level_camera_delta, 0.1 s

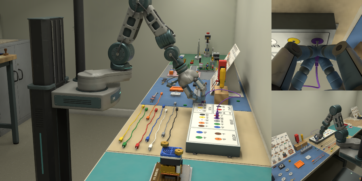R 319 450 1630, 55 83 -11, 72 -39 57, 6, tips 0 -7 156, 10 0 157, 0 18 156, -17 0 156. Base. Camera 525, 0 24 97, 100 -1 0

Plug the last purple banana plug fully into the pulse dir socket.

R497501501500500502494t500519488i471500479m500474483r525500484 B500500500
